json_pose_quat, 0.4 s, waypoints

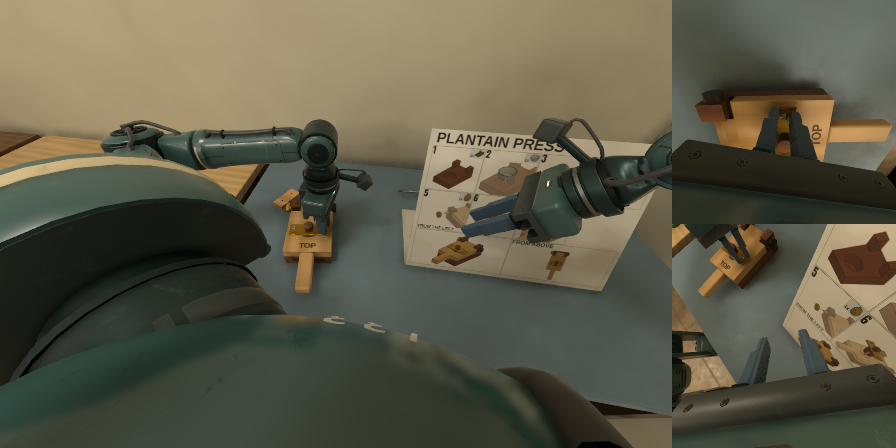R 435 48 188, -6 59 -80, 100 7 -2, 38. L 331 310 68, 0 0 -100, -89 -45 0, 16. Base. Head 42 48. Camera 88 53 467, 50 45 -74, 67 -74 0
{"right": {"position": [0.435, 0.048, 0.188], "rotation": [0.237, -0.650, -0.692, -0.207], "gripper": 0.038}, "left": {"position": [0.331, 0.310, 0.068], "rotation": [0.001, 0.852, -0.523, -0.002], "gripper": 0.016}, "base": [0.000, 0.000, 0.000], "head": [0.733, 0.839]}

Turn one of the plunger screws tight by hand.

{"left": {"rotation": [0.002, 0.756, -0.655, 0.002], "gripper": 0.000}}
